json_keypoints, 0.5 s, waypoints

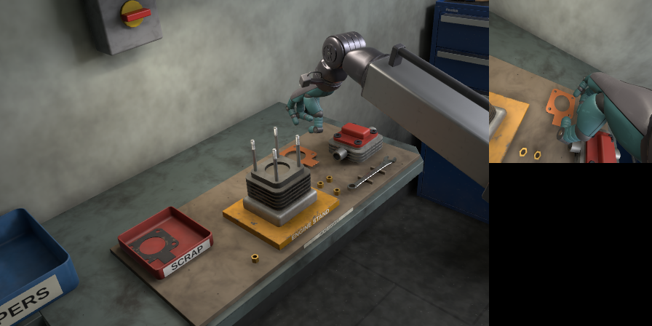R 870 71 113, -10 13 -99, 100 2 -9, 25, tips 16 18 106, 16 79 105, 6 37 86, -9 31 78, -19 32 71. Base. Camera 30 644 658, 77 -37 -52, -49 -86 -11
{"arm": {"points": [881.5, 55.3, 231.8, 847.7, 71.0, 115.5, 892.6, 71.9, 111.3], "thumb": [16.0, 17.7, 106.3], "index": [16.1, 79.1, 104.8], "middle": [6.2, 36.6, 86.4], "ring": [-8.6, 31.1, 78.5], "little": [-18.5, 31.9, 70.6]}, "base": [0.0, 0.0, 0.000]}

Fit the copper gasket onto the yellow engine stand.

{"arm": {"points": [869.3, 60.5, 135.0, 847.1, 54.9, 15.0, 891.3, 65.1, 14.9], "thumb": [15.9, 17.3, 106.4], "index": [15.9, 79.0, 104.7], "middle": [6.2, 37.0, 86.6], "ring": [-8.0, 31.4, 77.8], "little": [-18.0, 31.7, 70.2]}}
